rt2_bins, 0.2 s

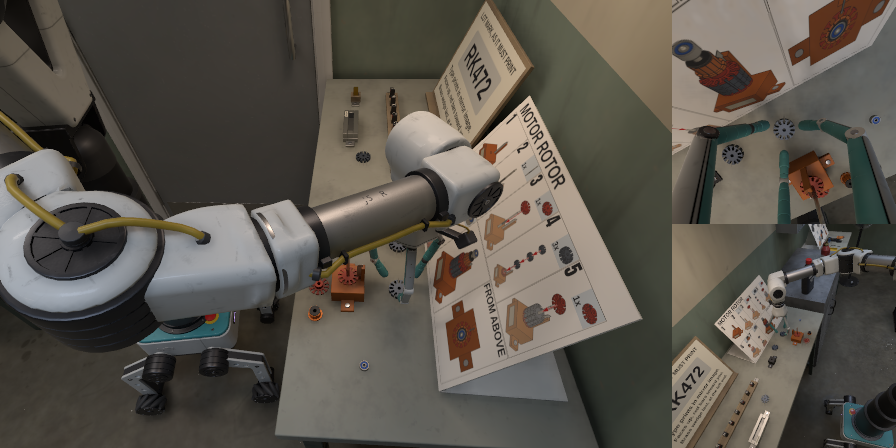R 597 -284 35, 0 0 -100, -93 -37 0, 51, tips 0 -32 200, 27 16 199, -27 16 200. Base. Camera 463 -639 610, 4 66 -75, 100 -9 -3

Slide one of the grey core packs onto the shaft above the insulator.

0 128 128 119 128 128 128 180 128 128 128 128 128 128 128 128 128 128 128 128
